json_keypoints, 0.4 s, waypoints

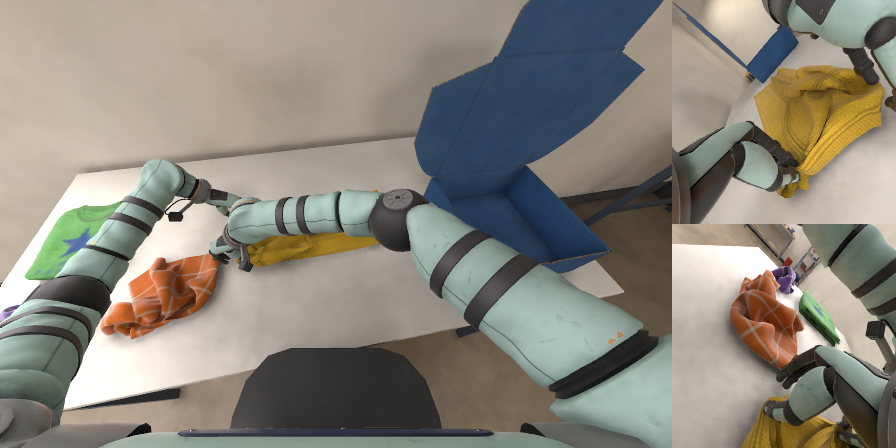R 392 268 28, 0 0 -100, 10 99 0, 27, tips 13 20 104, 17 59 105, 4 59 105. L 530 284 28, 1 -7 -100, -21 98 -7, 0, tips 12 -29 105, 18 -40 105, 3 -41 104. Base. Head 0 48. Camera 134 3 563, 57 0 -82, 0 -100 0
{"right": {"points": [392.1, 268.1, 147.6, 389.8, 244.9, 27.6, 394.6, 291.3, 27.6], "thumb": [12.5, 19.6, 104.1], "index": [17.4, 59.0, 104.7], "middle": [3.5, 58.9, 104.9]}, "left": {"points": [528.1, 292.1, 148.0, 527.5, 293.7, 27.6, 531.7, 274.2, 29.0], "thumb": [12.0, -29.3, 105.0], "index": [18.5, -40.4, 105.0], "middle": [2.8, -40.6, 104.4]}, "base": [0.0, 0.0, 0.000], "head": [-0.001, 0.836]}

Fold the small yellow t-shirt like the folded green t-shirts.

{"right": {"points": [390.0, 264.1, 173.7, 384.6, 238.9, 53.8, 394.8, 289.0, 53.7], "thumb": [12.6, 17.6, 104.1], "index": [17.4, 61.0, 104.7], "middle": [3.5, 61.9, 104.9]}, "left": {"points": [528.0, 291.4, 148.0, 527.4, 293.8, 27.7, 531.8, 274.3, 28.9], "thumb": [18.1, -66.9, 84.0], "index": [13.5, -16.4, 90.3], "middle": [4.5, -30.2, 97.9]}, "base": [0.0, -0.1, -0.001]}
